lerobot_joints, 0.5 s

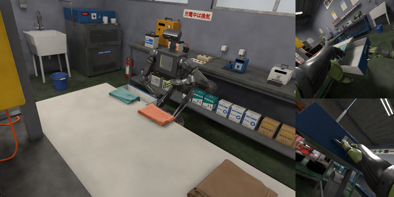R joints 19 11 -90 82 -85 -93 107, 403 10 645, 93 -8 -36, 36 -3 93, 0, tips 64 96 79, 23 68 95, 5 65 96, -13 72 101, -30 56 81. L joints -6 64 24 115 117 -68 -39, 383 292 886, 17 -45 -88, -51 72 -47, 80, tips 15 1 124, 21 -93 125, 4 -94 125, -13 -95 122, -28 -96 107. Torso joints 266. Base. Camera 1558 1140 1549, -65 -60 -47, -71 70 8
{"right_j1.pos": 19.4, "right_j2.pos": 10.6, "right_j3.pos": -89.9, "right_j4.pos": 81.8, "right_j5.pos": -85.0, "right_j6.pos": -93.3, "right_j7.pos": 107.4, "right_grip.pos": 0, "right_thumb_x.pos": 64.2, "right_thumb_y.pos": 95.8, "right_thumb_z.pos": 79.1, "right_index_x.pos": 23.1, "right_index_y.pos": 68.5, "right_index_z.pos": 95.0, "right_middle_x.pos": 4.5, "right_middle_y.pos": 65.0, "right_middle_z.pos": 96.4, "right_ring_x.pos": -12.9, "right_ring_y.pos": 71.9, "right_ring_z.pos": 101.0, "right_little_x.pos": -30.0, "right_little_y.pos": 56.1, "right_little_z.pos": 80.7, "left_j1.pos": -6.0, "left_j2.pos": 63.6, "left_j3.pos": 23.8, "left_j4.pos": 115.3, "left_j5.pos": 117.0, "left_j6.pos": -67.5, "left_j7.pos": -38.8, "left_grip.pos": 83, "left_thumb_x.pos": 14.8, "left_thumb_y.pos": 0.9, "left_thumb_z.pos": 124.1, "left_index_x.pos": 21.3, "left_index_y.pos": -93.4, "left_index_z.pos": 125.4, "left_middle_x.pos": 4.0, "left_middle_y.pos": -94.2, "left_middle_z.pos": 125.1, "left_ring_x.pos": -12.7, "left_ring_y.pos": -94.7, "left_ring_z.pos": 121.9, "left_little_x.pos": -27.7, "left_little_y.pos": -95.7, "left_little_z.pos": 106.8, "t1.pos": 266.0, "forward.pos": 0.0, "left.pos": 0.0, "turn_left.pos": 0.0}

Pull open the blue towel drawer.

{"right_j1.pos": 18.5, "right_j2.pos": 10.6, "right_j3.pos": -92.2, "right_j4.pos": 81.9, "right_j5.pos": -86.3, "right_j6.pos": -96.5, "right_j7.pos": 107.5, "right_grip.pos": 0, "right_thumb_x.pos": 64.6, "right_thumb_y.pos": 96.2, "right_thumb_z.pos": 79.0, "right_index_x.pos": 22.8, "right_index_y.pos": 65.7, "right_index_z.pos": 93.5, "right_middle_x.pos": 4.6, "right_middle_y.pos": 62.3, "right_middle_z.pos": 95.0, "right_ring_x.pos": -13.0, "right_ring_y.pos": 69.5, "right_ring_z.pos": 99.8, "right_little_x.pos": -29.9, "right_little_y.pos": 56.0, "right_little_z.pos": 80.6, "left_j1.pos": -6.0, "left_j2.pos": 63.6, "left_j3.pos": 23.9, "left_j4.pos": 115.4, "left_j5.pos": 117.1, "left_j6.pos": -67.6, "left_j7.pos": -38.7, "left_grip.pos": 83, "left_thumb_x.pos": 15.0, "left_thumb_y.pos": 1.0, "left_thumb_z.pos": 124.2, "left_index_x.pos": 21.3, "left_index_y.pos": -93.3, "left_index_z.pos": 125.3, "left_middle_x.pos": 4.0, "left_middle_y.pos": -94.5, "left_middle_z.pos": 125.1, "left_ring_x.pos": -12.7, "left_ring_y.pos": -94.9, "left_ring_z.pos": 121.8, "left_little_x.pos": -27.6, "left_little_y.pos": -95.9, "left_little_z.pos": 106.9, "t1.pos": 265.5, "forward.pos": 0.2, "left.pos": 0.0, "turn_left.pos": 0.0}
